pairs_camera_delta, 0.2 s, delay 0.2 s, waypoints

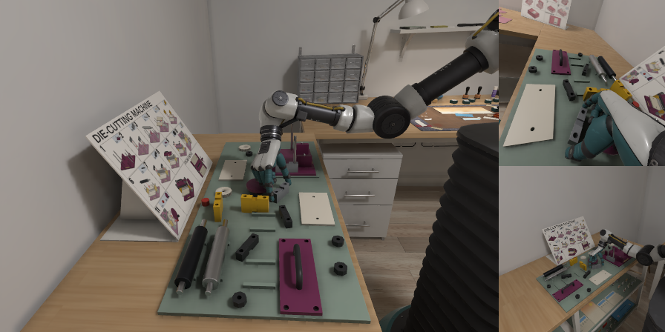R 84 64 821, 33 92 22, -57 38 -73, 57, tips 15 -2 124, 15 96 125, 6 44 74, -10 40 66, -22 39 60. Base. Camera 455, -4 -90 -44

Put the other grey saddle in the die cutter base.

position x=+0 y=+0 z=+0 rotation rx=-0.1 ry=+0.0 rz=+0.3 grip=-5 thumb thumb_x=+0 thumb_y=+5 thumb_z=+0 index index_x=+0 index_y=-5 index_z=+0 middle middle_x=+0 middle_y=+0 middle_z=+0 ring ring_x=+0 ring_y=+0 ring_z=+0 little little_x=+0 little_y=+0 little_z=+0 | base forward=-1 left=+0 turn_left=+0.0
